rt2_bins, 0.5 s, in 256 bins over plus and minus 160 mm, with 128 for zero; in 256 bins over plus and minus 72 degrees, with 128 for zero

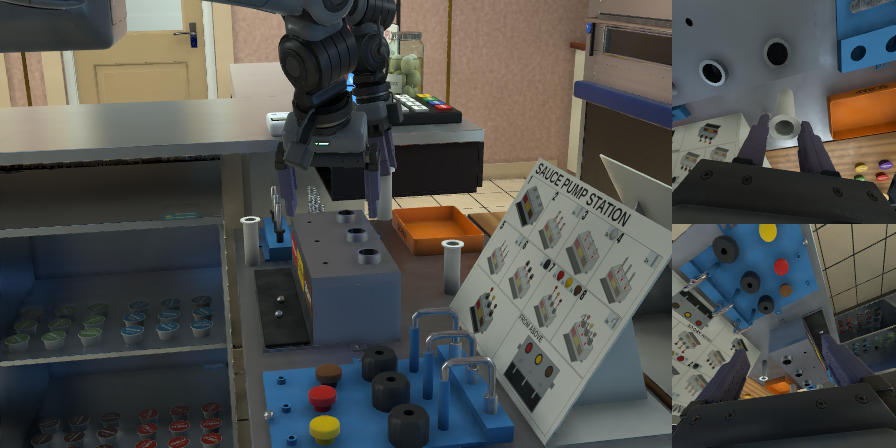R 361 -340 280, 11 35 -93, -95 30 0, 94. L 529 96 215, 16 -8 -98, 44 90 0, 39. Base. Camera 217 -1286 561, 15 94 -31, 99 -16 -2

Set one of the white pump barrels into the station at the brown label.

0 128 128 128 128 128 128 0 99 42 151 128 128 70 166 128 128 128
